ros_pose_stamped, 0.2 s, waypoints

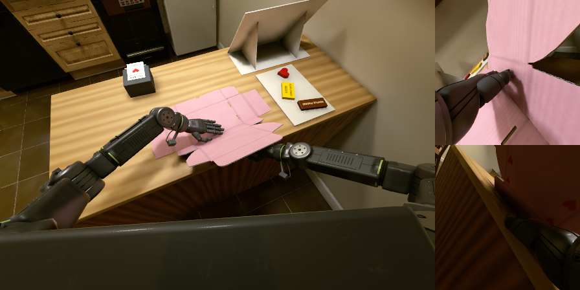R 413 -166 807, 18 27 -95, 53 79 32, 38, tips 44 74 63, 23 121 81, 4 129 86, -15 122 82, -32 104 71. L 488 33 839, 2 -14 -99, -15 98 -14, 38, tips 44 -74 63, 22 -120 82, 4 -129 86, -15 -122 82, -33 -104 71. Base. Head -4 61. Camera 118 -5 1463, 47 -3 -88, -6 -100 0
right_pose: {position: {x: 0.4134, y: -0.1659, z: 0.8066}, orientation: {x: 0.287, y: 0.944, z: 0.158, w: 0.047}}
right_gripper: {position: 0.0380}
right_thumb: {thumb_x: 0.0443, thumb_y: 0.0741, thumb_z: 0.0630}
right_index: {index_x: 0.0229, index_y: 0.1207, index_z: 0.0811}
right_middle: {middle_x: 0.0039, middle_y: 0.1286, middle_z: 0.0863}
right_ring: {ring_x: -0.0151, ring_y: 0.1222, ring_z: 0.0816}
right_little: {little_x: -0.0323, little_y: 0.1036, little_z: 0.0712}
left_pose: {position: {x: 0.4885, y: 0.0327, z: 0.8388}, orientation: {x: -0.075, y: 0.995, z: -0.069, w: 0.005}}
left_gripper: {position: 0.0381}
left_thumb: {thumb_x: 0.0440, thumb_y: -0.0739, thumb_z: 0.0627}
left_index: {index_x: 0.0218, index_y: -0.1200, index_z: 0.0820}
left_middle: {middle_x: 0.0039, middle_y: -0.1292, middle_z: 0.0856}
left_ring: {ring_x: -0.0148, ring_y: -0.1216, ring_z: 0.0823}
left_little: {little_x: -0.0327, little_y: -0.1043, little_z: 0.0707}
base: {forward: 0.0000, left: 0.0000, turn_left: 0.000}
head: {pan: -0.064, tilt: 1.073}

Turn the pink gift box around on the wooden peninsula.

right_pose: {position: {x: 0.4137, y: -0.1658, z: 0.8065}, orientation: {x: 0.287, y: 0.944, z: 0.158, w: 0.047}}
right_thumb: {thumb_x: 0.0443, thumb_y: 0.0741, thumb_z: 0.0620}
right_middle: {middle_x: 0.0038, middle_y: 0.1306, middle_z: 0.0835}
right_ring: {ring_x: -0.0151, ring_y: 0.1222, ring_z: 0.0815}
right_little: {little_x: -0.0324, little_y: 0.1038, little_z: 0.0710}
left_pose: {position: {x: 0.4886, y: 0.0343, z: 0.8381}, orientation: {x: -0.074, y: 0.995, z: -0.069, w: 0.006}}
left_gripper: {position: 0.0386}
left_thumb: {thumb_x: 0.0437, thumb_y: -0.0740, thumb_z: 0.0627}
left_index: {index_x: 0.0224, index_y: -0.1214, index_z: 0.0798}
left_middle: {middle_x: 0.0040, middle_y: -0.1303, middle_z: 0.0836}
left_ring: {ring_x: -0.0150, ring_y: -0.1235, ring_z: 0.0805}
left_little: {little_x: -0.0329, little_y: -0.1049, little_z: 0.0694}
base: {forward: 0.0001, left: 0.0000, turn_left: 0.000}
head: {pan: -0.062, tilt: 1.071}
